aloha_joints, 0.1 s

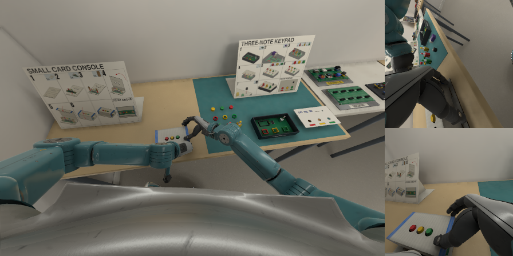R joints 19 18 -45 98 37 -39 47, 419 52 64, -15 75 -64, 98 17 -3, 62, tips 16 8 125, 21 85 125, 4 85 125. L joints 43 33 -89 122 7 -74 22, 334 75 25, 29 34 -90, -48 86 17, 55, tips 15 1 125, 15 -94 125, 6 -44 74. Torso joints 361. Base. Camera 117 3 601, 51 3 -86, 5 -100 0
[0.752, 0.582, -1.558, 2.129, 0.114, -1.297, 0.389, 0.57, 0.015, 0.001, 0.125, 0.015, -0.094, 0.125, 0.006, -0.044, 0.074, 0.331, 0.309, -0.781, 1.712, 0.653, -0.676, 0.823, 0.65, 0.016, 0.008, 0.125, 0.021, 0.085, 0.125, 0.004, 0.085, 0.125, 0.361, 0.000, 0.000, 0.000]

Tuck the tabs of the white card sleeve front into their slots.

[0.747, 0.581, -1.558, 2.129, 0.090, -1.301, 0.398, 0.58, 0.015, 0.001, 0.125, 0.013, -0.096, 0.124, 0.006, -0.044, 0.074, 0.324, 0.308, -0.783, 1.711, 0.643, -0.673, 0.823, 0.49, 0.013, 0.009, 0.125, 0.021, 0.086, 0.125, 0.004, 0.079, 0.124, 0.361, 0.000, 0.000, 0.000]
